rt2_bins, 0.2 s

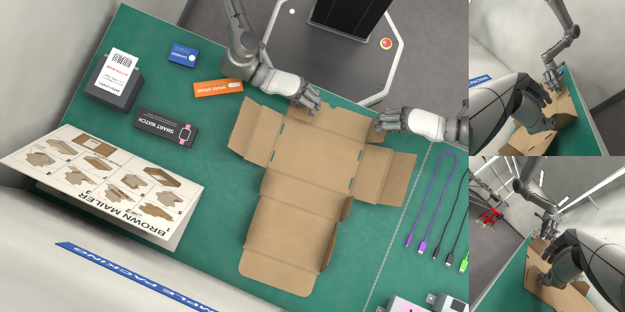R 410 -43 36, 19 63 -75, -2 77 64, 28, tips 15 29 134, 25 73 135, 6 74 135, -11 74 132. L 406 167 79, 21 -50 -84, -2 86 -51, 30, tips 15 -27 134, 25 -74 135, 6 -74 135, -11 -74 131. Base. Camera 788 -110 1414, -13 -5 -99, -34 94 0

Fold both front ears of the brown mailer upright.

0 128 128 128 128 128 128 130 128 127 128 128 128 128 128 128 128 128 128 128 128 114 135 115 128 128 181 128 128 128 128 128 128 128 128 128 128 128 128 128 128 128
